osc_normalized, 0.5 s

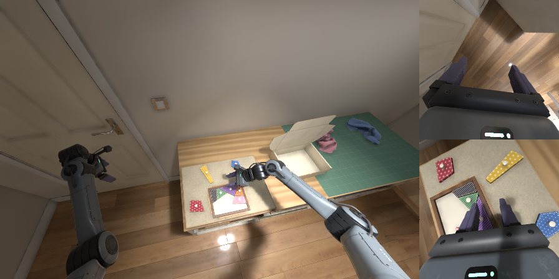R 501 -182 89, 18 64 -75, 96 -28 0, 46. L 622 440 219, 9 -3 -100, -88 -47 -7, 94. Camera 232 -14 898, 58 -12 -80, -19 -98 0

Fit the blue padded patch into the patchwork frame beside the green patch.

[0.405, -0.529, 0.001, 0.007, 0.004, -0.245, 0.02, 0.000, 0.000, 0.000, 0.000, 0.000, 0.000, -1.00]
